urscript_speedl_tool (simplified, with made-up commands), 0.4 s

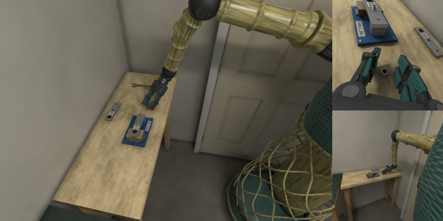R -108 787 779, -53 60 -60, -75 0 67, 42. Base. Camera 819, 0 73 68, 100 1 0

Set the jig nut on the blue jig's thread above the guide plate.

speedl(in_tool([0.000, 0.000, 0.000, 0.00, 0.00, 0.00]), a=5)
rq_move(237)
set_base([0.000, 0.000, 0.000])
